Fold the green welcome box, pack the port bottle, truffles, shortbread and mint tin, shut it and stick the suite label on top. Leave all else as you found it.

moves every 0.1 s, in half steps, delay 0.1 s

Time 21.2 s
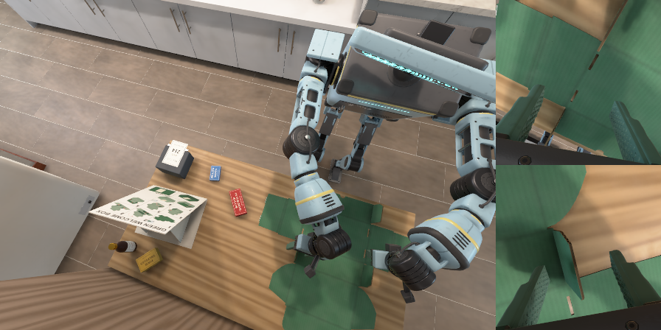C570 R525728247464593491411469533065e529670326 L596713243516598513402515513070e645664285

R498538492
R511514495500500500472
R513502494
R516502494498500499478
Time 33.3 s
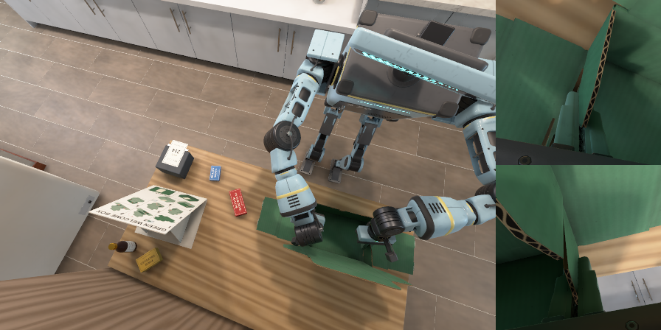C570 R540734287517585550405500531002e514669332 L593739249500594466400504509002e667672281

L500510500
R499502502502500501523 L500510500494498506500
hold
hold
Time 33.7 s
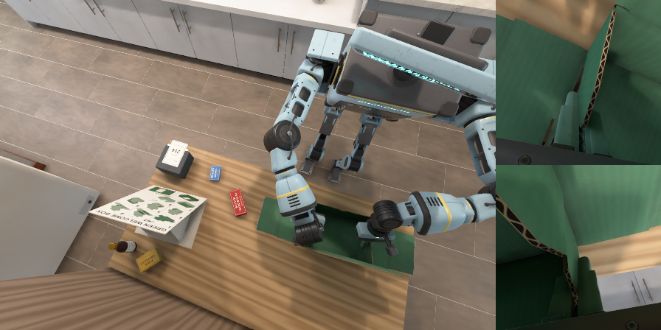C570 R540734287517585550405500532006e514669332 L593740249497590457400501509002e669673281

hold
R498492499
R499458502488500504500
R495422504476500508500
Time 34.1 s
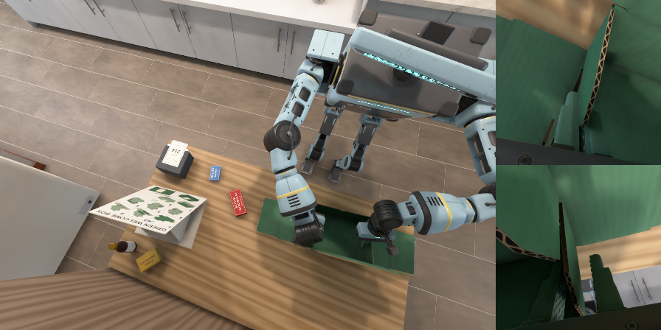C570 R540734287516585551405500531025e514669332 L594740249497590457400501509002e669673281

R472420506467500509500e441418549
R445444507467500509500e438430557
R419472506467500509500e430458566
R401492501467500509500e429478570
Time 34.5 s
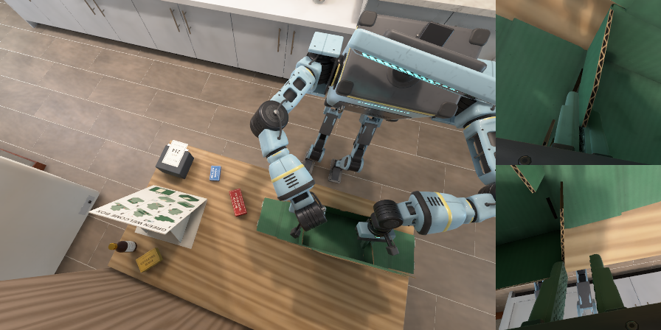C570 R534719289510595531405499531025e501653342 L594740249497590457400500508002e669673281

R395508502470500509500e435494569
R396508500470500509494e441496571
R398518502477500509500
R401530501485500504487
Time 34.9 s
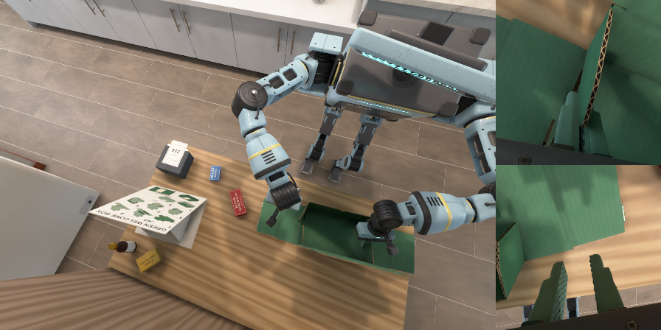C570 R512719290503600507405500532025e487650358 L594740249497590457400501508002e669673281

R403544500
R413546500499500502500
R448530499
R484510499499500502500
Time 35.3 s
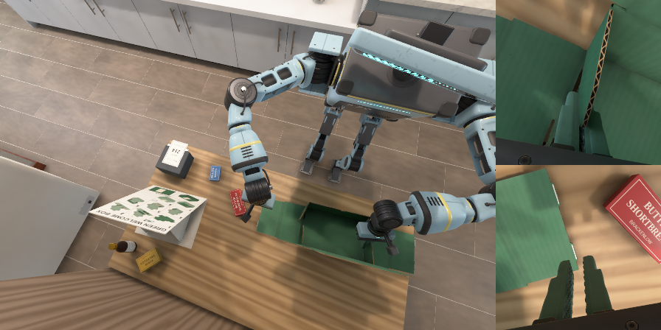C570 R491727291500600501405500531012e481656365 L594740249497590457400501508002e669673281

hold
R501500498
R505500496
R533502486500498500500
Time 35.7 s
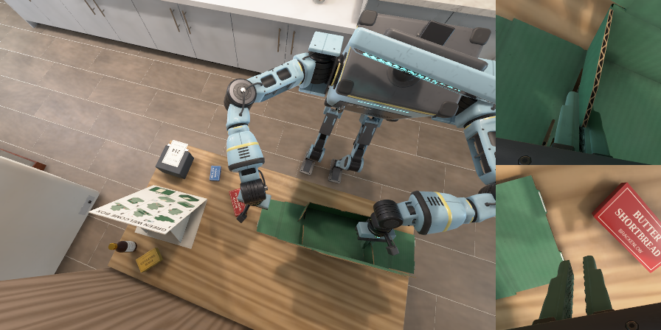C570 R489728291500600500405500531012e480657365 L594740249497590456400500508002e669673281

R567502475500496500500e525488466
R582502471500496500500
R580500470500496500500
R579504471500496500500
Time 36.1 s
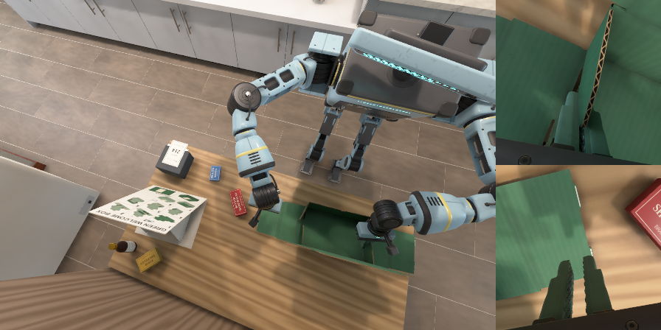C570 R501729286500600500404500529012e485656359 L594740249497590457400501508002e669673281

R581502472500496500500
R581502472
R579504476e541496460
R562504483
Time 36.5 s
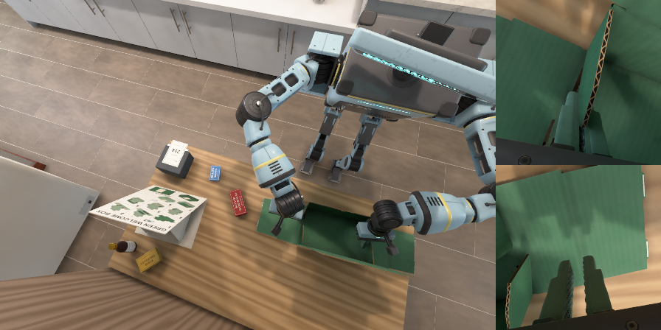C570 R516729281499600500404499527012e493656350 L594740249497590457400501508002e669673281

R544502488
R536502490
R536500490
R536500490
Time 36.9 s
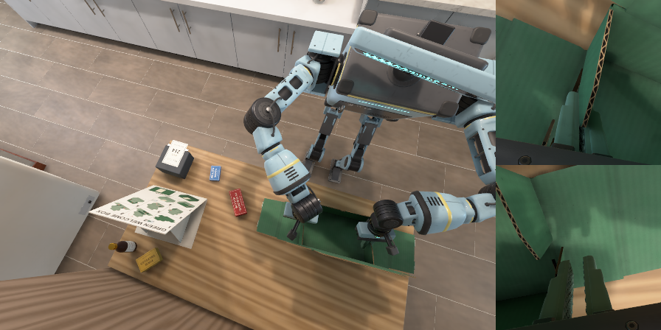C570 R529730277499600500404499527012e499655344 L594740249497590457400501508002e669673281

R527500492
R483498503
R435498514
R413498519e456498538
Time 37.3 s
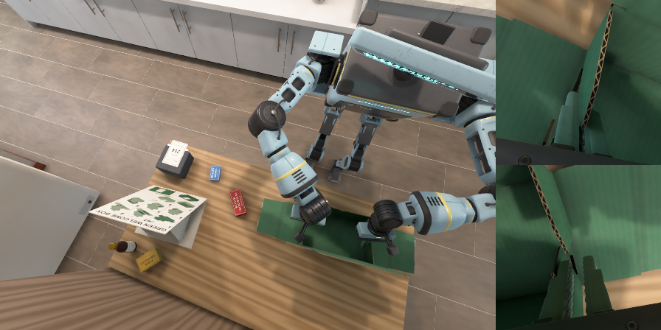C570 R533729276499600500404499527012e500656343 L594740249497590457400500508002e669673281

R411498518e461494537
R413498514
R413498514
R411500515
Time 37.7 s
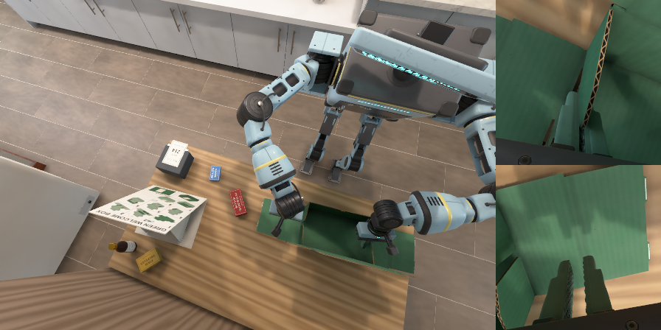C570 R514729280500600500404500527012e491655351 L594740249497590456400500508002e669673281

R411500515
R412500513
R419500513
R451500508
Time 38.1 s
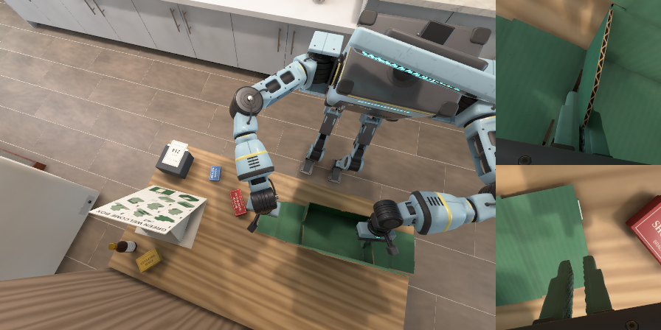C570 R494728284500600500404500527012e485658358 L594740249497590457400501508002e669673281

R483500503
R498500499
hold
R499504497
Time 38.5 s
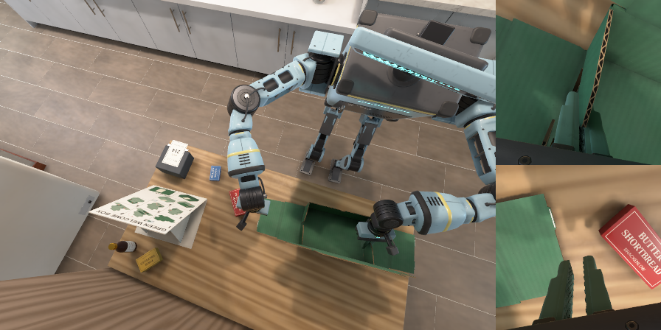C570 R488728285500600500404500527012e483658360 L594740249497590457400501508002e669673281

R498524492
R497548486e511518481
R496558485
R494554487
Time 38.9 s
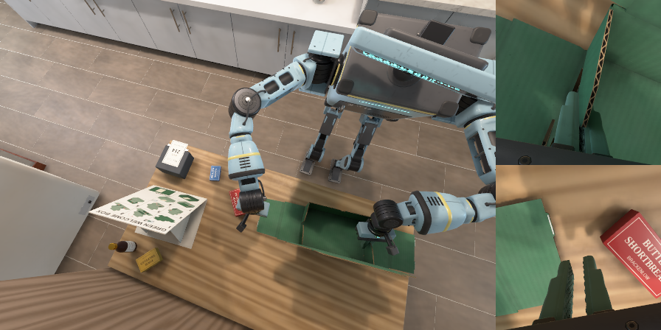C570 R487734284500600500404500527012e484661358 L594740249497590456400501508002e669673281

R498544492
R503530495
R508514496
R512506496
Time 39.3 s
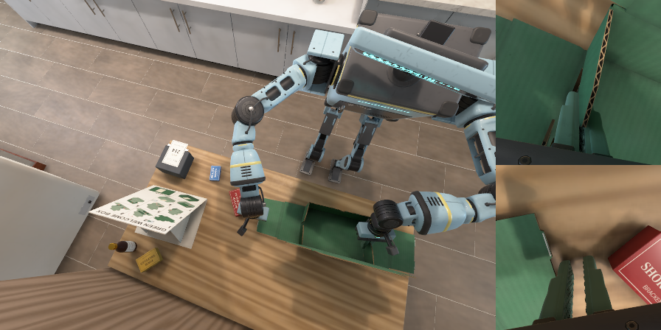C570 R487743282500600500404500527012e486666355 L594740249497590457400501508002e669673281

R515504496
R515504496501498498500
R512504496
R509500497
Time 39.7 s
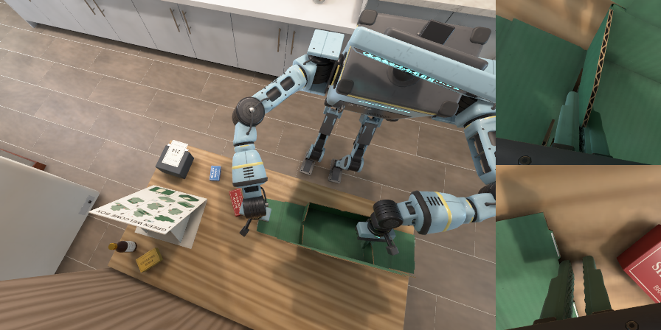C570 R489743281499600500404499527011e487666354 L594740249497590456400501509002e669673281

R509486497
R509468497
R512458496
R515458496
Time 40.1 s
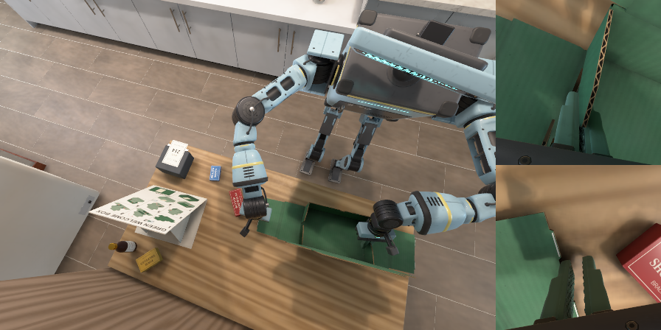C570 R489741281499600501404499527011e487664354 L594740249497590457400501508002e669673281

R518460495
R519462496
R522462496
R523462494e508474498
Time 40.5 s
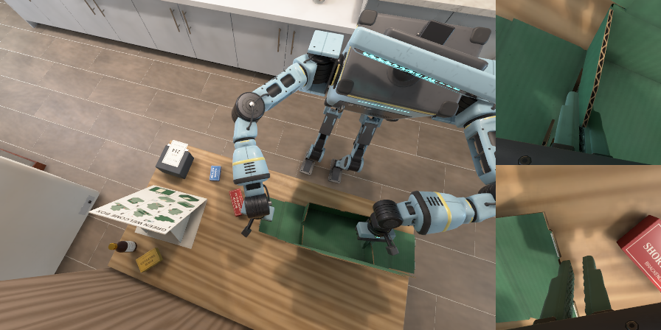C570 R491732280499600501404499527011e487660355 L594740249498590457400501508002e669673281

R527464492
R529472493499500497500
R526500491497500483500
R522530488492500468500
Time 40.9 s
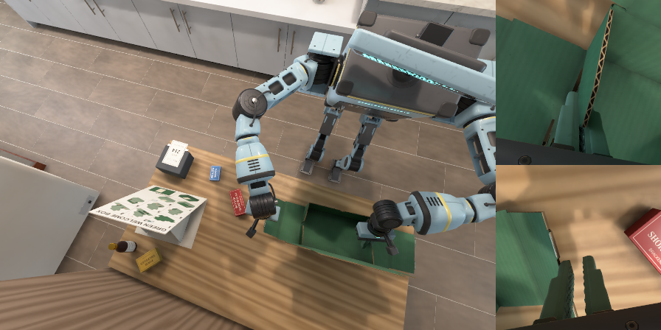C570 R496724279500600500404500527012e489656354 L594740249498590457400501508002e669673281

R518544488491500463500
R518542488489500462500
R518538491489500462500
R514532493491500463500
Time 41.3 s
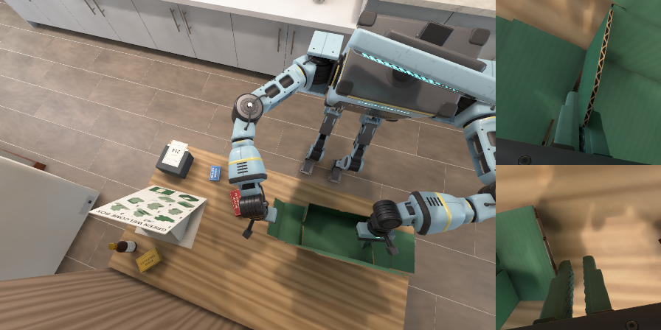C570 R500731276525597493407526526012e486665356 L594740249498590457400502508002e669673281

R516528491492500466500
R519526489493500471500e500558500
R524508485496500481500e505544496
R530492484
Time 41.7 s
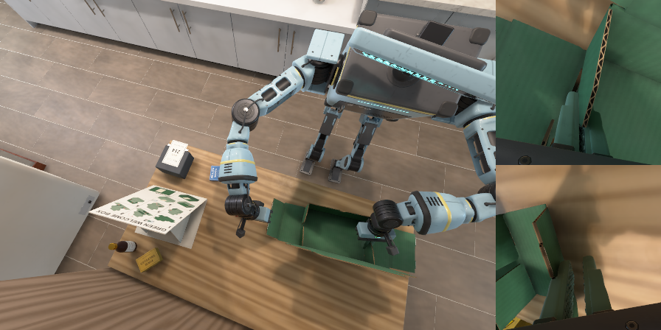C570 R502734275549586486417551523012e484675358 L594740249499590457400502507002e669673281

R534476482
R536462478502500501511
R537460477499500497500
R536466476498500492526
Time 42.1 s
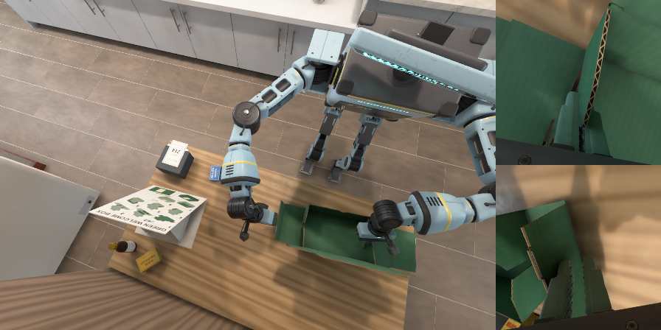C570 R507730272551585487418553522012e486675355 L595740249499590457400502506002e669673281

R542474477497500486500
R550482483495502482516
R553492485496502485500
R552498484497500491503
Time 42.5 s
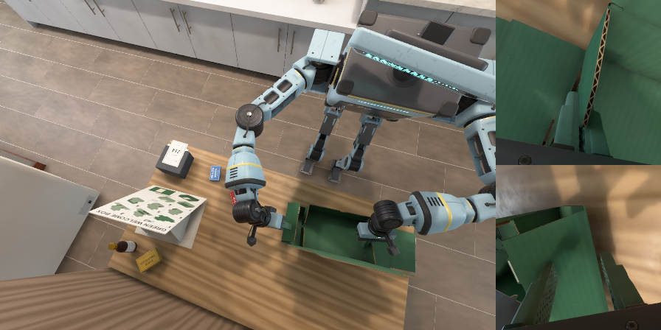C570 R515723268557581485422559521046e488675353 L594740249498590457400501507002e669673281

R552500484
R550502486
R534502489
hold
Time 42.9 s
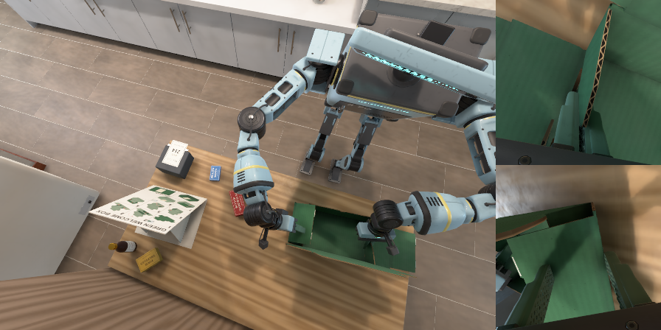C570 R527721265562577483426564520054e490676350 L594740249499590457400502507002e669673281

hold
hold
R523518494
R538522489e512502486
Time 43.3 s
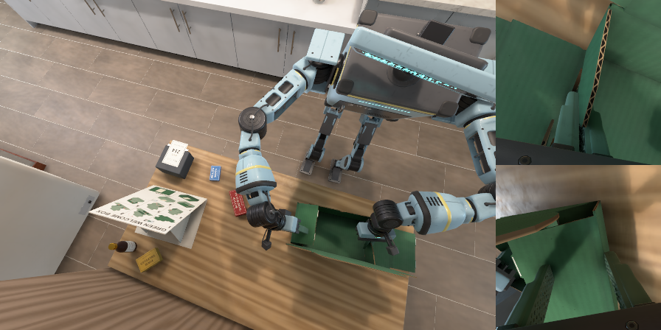C570 R529721264562577484426564520054e490675350 L594740249499590457400502507002e669673281

R542528487499500504500
R536538490500500514497
R522546493498500525500
R512548496498502532500
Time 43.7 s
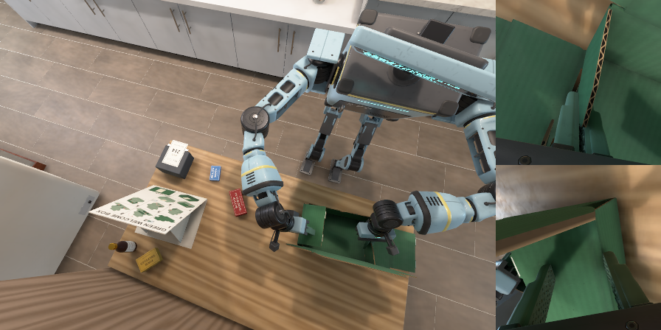C570 R534719263559579483424562521052e493672347 L594740249499590457400502507002e669673281

R504550498500502536500
R501552498500500536500
R499552497498502535500
R499556497495504533500
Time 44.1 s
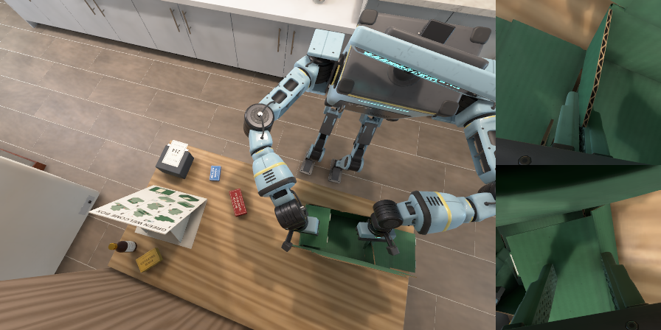C570 R537720262536591482411540521048e495665345 L594740249499590457400502507002e669673281

R499558494492504533500
R499562494492504533500
R498564492493504532500
R498570492493504529500e528496480
